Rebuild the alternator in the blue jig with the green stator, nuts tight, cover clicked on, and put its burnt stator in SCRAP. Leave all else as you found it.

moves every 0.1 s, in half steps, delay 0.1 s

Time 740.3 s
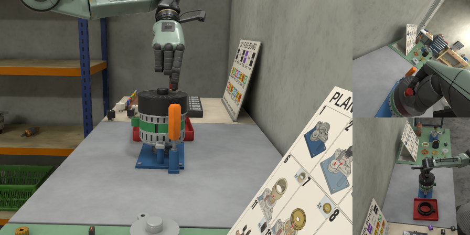C514 R499530473501600500497500400010t516535648i521576650m508552579r487550571e416475471

R500500500500480500500t502497500i500503500
R500500500500448500500t501498500
R498500500500432500500i499502500m500500503r500499503
R498500500500428500500m500500507r500498506
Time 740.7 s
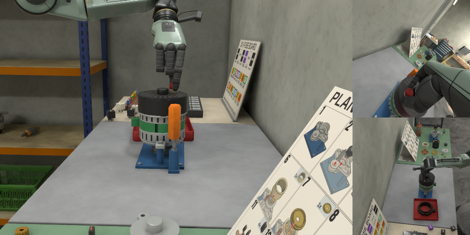C514 R499530473500600500515501401014t518532648i521579650m508552579r487550571e411478470

R498500498500428498500t501500500m499500507r500499506
R500500498500428498500m499500506r500500505
R500500500500428498500r500500503
R500502500500428498500m500501502
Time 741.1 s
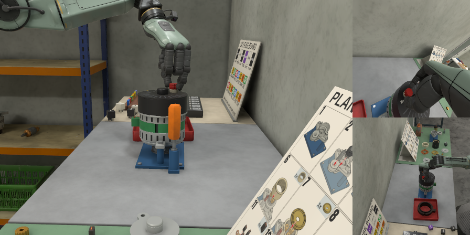C514 R499530473499600500564501423015t519532648i520580650m508552587r487549578e398488463

R500502500500428498500
R500500500500430498500i500498500
R500500500502432500500t500503501i500495500m500500501
R500500500502434500500t500504501i500494500
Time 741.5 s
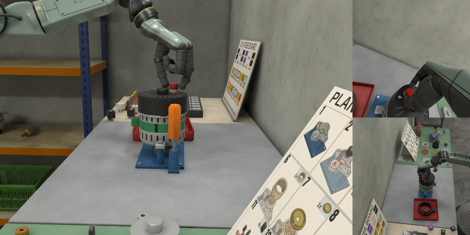C514 R499530473500600499595500468015t519532648i520580650m508553589r487548579e388492456

R500500500502446498500t500505500
R500500500502470498500t500502499i500496499
R500500500502500500500t500505498i501492498m500500498r500500498
R500502500500532500500t501510497i502489496m500500496r500500496
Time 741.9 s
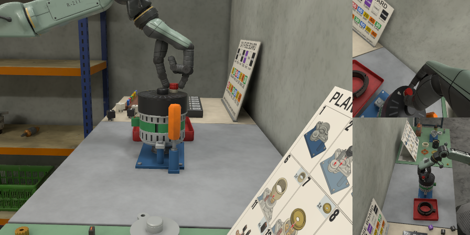C514 R499530473501600500600499506010t519535649i521576651m508552590r487548579e387493452

R500500502500554500500t501514496i502486495
R498500502500564500500i502486495m500500496r500500496
R498500502500568502500t503514496i502486496m500500496r500500497
R500498502500570502500m500500496r500500497
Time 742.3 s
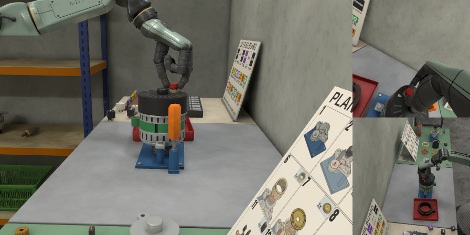C514 R499531473500600501596500472007t518537648i521574650m508553585r487548575e388493455

R500498500498572500500m500500496r500501497
R500498500498572500500
R500498502500574502500m500500496r500501497
R502498500500574502500
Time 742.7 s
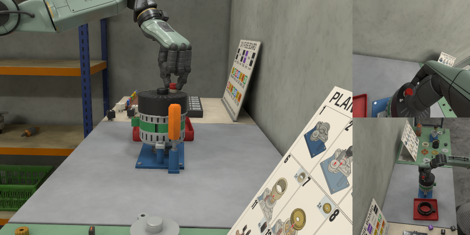C514 R499530473501600501568500427008t519537648i521574650m508553580r487549571e396489462

R502498500498574502500t503511497i502488496r500501498
R502498500498574502500t502505499i501495499m500500501r500500501
R502498500500570502500t501500500i500501500m500500502
R500498500500548500500
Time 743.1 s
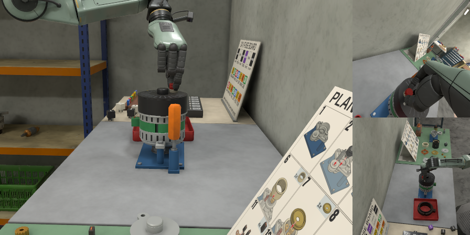C514 R499531473500600500519500402008t518536648i521574650m508553578r487550569e410480469

R500498500500520500500t501499500i500501500
hold
Rt501498500i500502500
Rt501497500i499503500
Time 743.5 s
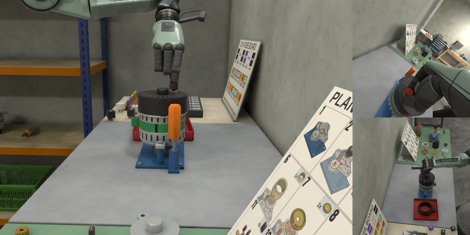C514 R499530473501600500497500400011t518535648i521576650m508553579r487550570e415475471

Rt500498500
R500500500500498500500t500499500i499502500m500499503r500499504
R500500500500476500500m500498505r500499506
R500500500500450500500i500501500m500498505r500499507
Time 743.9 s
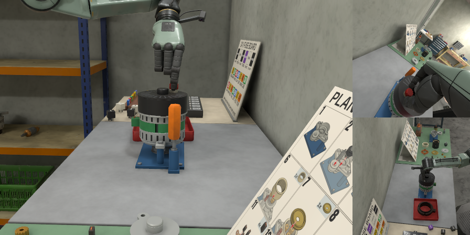C514 R499530473500600500498500400014t519532648i520579650m508552580r487549571e415475471

R498500500500434500500m500499504
R498500500500428500500m500500503r500500503
R500500498500428500500
R500500498500428498500m500501502
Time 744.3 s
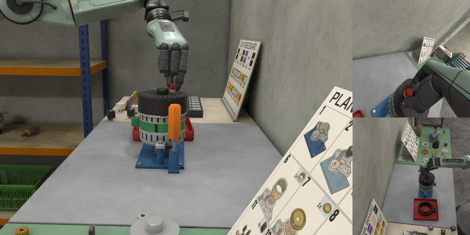C514 R499530473499600500543500409014t519532648i520580650m508550586r487548578e404484467

R500500500500428498500
R498500500500428498500m500501502
R500500500500430498500
R500502500502430500500i500498500m499501502
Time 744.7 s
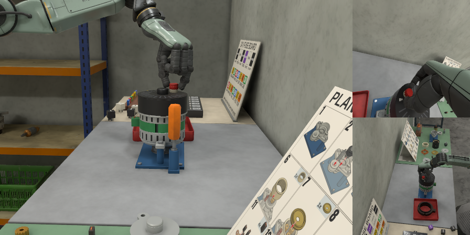C514 R499530473500600500584500445015t519532648i520580650m508551588r487549579e392491459

R500502500502432500500t501503501i501495500
R500500500502436498500t501504501i501494500m500501501
R500500500502448498500t500505500
R500500500502472500500t500502499i500497499
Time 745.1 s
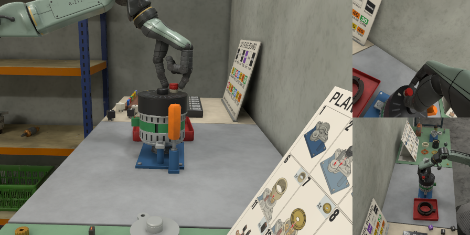C514 R499530473500600500600500494011t519534649i521577651m508552590r487549579e387493453

R500502502500502500500t501506498i501492498m500500498r500500499
R500502502500536500500t501511497i502487496m500499496r500500496
R500500502500558500500t501514496i502485495
R500500502500564500500m500500496r500500496
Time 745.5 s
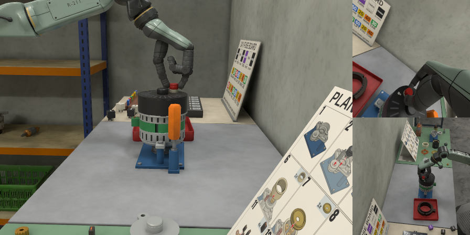C514 R499530473500600500600500494008t519536648i521575650m508552588r487549578e387493453

R500500500500566500500t502514496i502485495m500500496r500500497
R500498500500570500500t503514496m500500496r500500497
R500498502500572500500i502486496m500500496r500501497
R500500502500574502500
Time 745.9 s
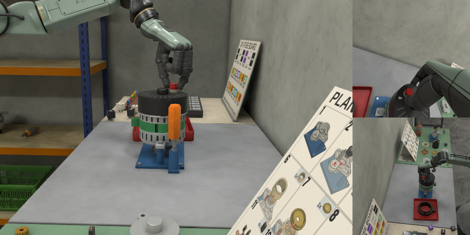C514 R499530473500600501585500447007t519537648i521574650m508552583r487549573e391491458

R500498500498574502500m500500496r500501497
R502498500498574502500
R502498502500574502500t502512497i502488496
R500498500500572502500t501505499i501496499m500500501r500500501
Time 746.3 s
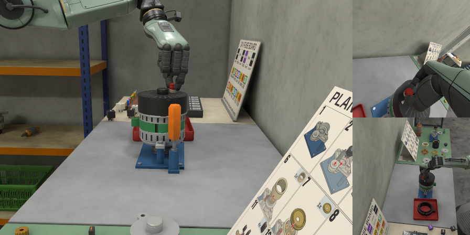C514 R499531473500600500544500410007t519537648i521574650m508552578r487550569e403485466

R500498500500570500500t501500500i500501500m500500502
R502498500500548500500t501500500
R502498500500520502500t501499500
Rt501499500i500501500
